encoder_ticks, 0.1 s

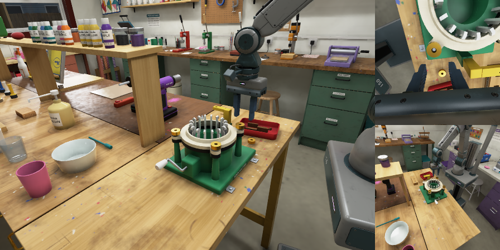R joints -4 8 -7 124 1 48 102, 434 -17 1020, 0 0 -100, 96 -27 0, 40. Torso joints 532. Camera 316 643 1312, 39 -80 -44, -91 -42 -4
2000,2143,1965,3463,2063,2590,3207,40,532

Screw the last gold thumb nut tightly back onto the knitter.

2061,2155,1990,3480,2057,2560,2816,40,532
